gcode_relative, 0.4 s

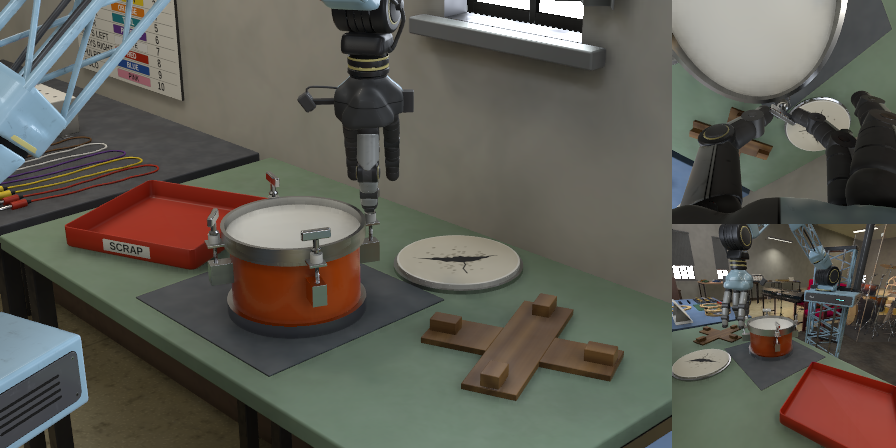R 808 -98 976, -1 0 -100, 89 45 -1, 25, tips 0 -27 177, 30 96 176, 0 21 178, -30 95 176. Camera -557 -877 1555, 79 49 -37, 51 -86 -3

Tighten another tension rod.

G91 G1 X-1.0 Y-0.1 Z10.4 A0.1 B-0.1 C12.5 S0.0
